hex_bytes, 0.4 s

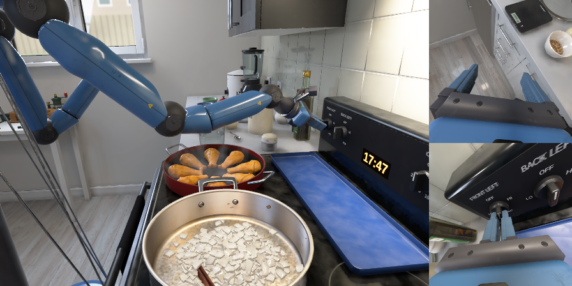R 353 262 874, 83 50 24, 6 36 -93, 11. L -378 245 1235, 36 75 56, 84 0 -54, 94. Base. Camera 388, -1 34 94, 100 3 0

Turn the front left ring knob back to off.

7FE80480262E80851CFFF800800800800800800000800800800
